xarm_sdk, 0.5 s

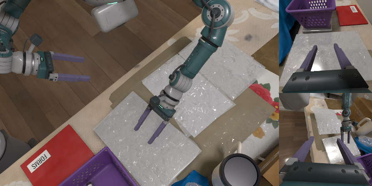R 325 -67 1014, -25 77 -59, 88 43 19, 80. L 480 124 833, 60 -53 -60, -66 -75 0, 58. Camera 707 218 1658, -42 -13 -90, -7 99 -11
right.set_servo_cartesian([324.6, -67.1, 1014.3, 162.3, -51.4, 130.2])
right.set_gripper_position(850)
left.set_servo_cartesian([480.1, 124.0, 832.6, 179.8, -53.0, -41.2])
left.set_gripper_position(611)

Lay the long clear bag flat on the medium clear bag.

right.set_servo_cartesian([324.4, -67.1, 1014.3, 162.3, -51.5, 130.2])
left.set_servo_cartesian([483.0, 123.2, 808.6, 179.7, -53.0, -40.7])
